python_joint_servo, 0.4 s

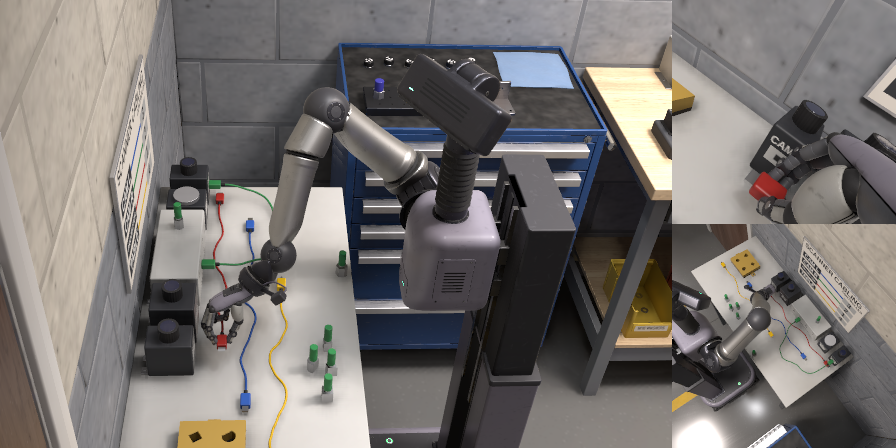R joints 136 6 36 118 38 30 -28, 485 76 63, 9 35 -93, 99 5 11, 14, tips 13 27 104, 19 54 105, 5 53 105, -8 34 50. Torso joints 726. Base. Camera 393 1214 1311, -8 -76 -64, -100 6 5
arm.servo_j([2.377, 0.098, 0.625, 2.056, 0.669, 0.524, -0.486])
arm.gripper.move(0.014)
arm.move_thumb(0.013, 0.027, 0.104)
arm.move_index(0.019, 0.054, 0.105)
arm.move_middle(0.005, 0.053, 0.105)
arm.move_ring(-0.008, 0.034, 0.050)
torso.move(0.726)
base.move(0.000, 0.000, 0.000)

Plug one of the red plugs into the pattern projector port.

arm.servo_j([2.614, -0.161, 0.813, 1.976, 1.392, 0.699, -0.580])
arm.gripper.move(0.000)
arm.move_thumb(0.017, 0.057, 0.089)
arm.move_index(0.017, 0.038, 0.099)
arm.move_middle(0.004, 0.037, 0.098)
arm.move_ring(-0.008, 0.035, 0.047)
